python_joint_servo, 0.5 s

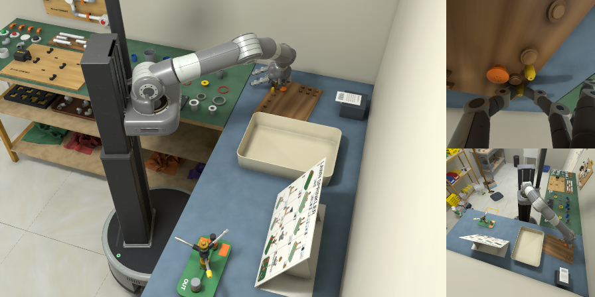R joints -7 71 43 74 -36 39 -143, 612 475 34, -3 46 -89, -99 9 8, 12, tips 0 -20 176, 30 121 161, 0 15 178, -30 120 161. Torso joints 827. Base. Camera 337 -1371 1413, 0 70 -71, 100 -1 0
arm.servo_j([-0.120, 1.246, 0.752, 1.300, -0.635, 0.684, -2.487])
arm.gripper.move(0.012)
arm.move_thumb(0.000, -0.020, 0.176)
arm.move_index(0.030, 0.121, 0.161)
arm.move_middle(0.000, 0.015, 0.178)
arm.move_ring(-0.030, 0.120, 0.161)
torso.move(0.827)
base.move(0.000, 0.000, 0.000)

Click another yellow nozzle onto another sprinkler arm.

arm.servo_j([-0.112, 1.206, 0.765, 1.315, -0.632, 0.711, -2.485])
arm.gripper.move(0.000)
arm.move_thumb(0.000, 0.003, 0.165)
arm.move_index(0.030, 0.105, 0.171)
arm.move_middle(0.000, -0.017, 0.161)
arm.move_ring(-0.030, 0.109, 0.170)
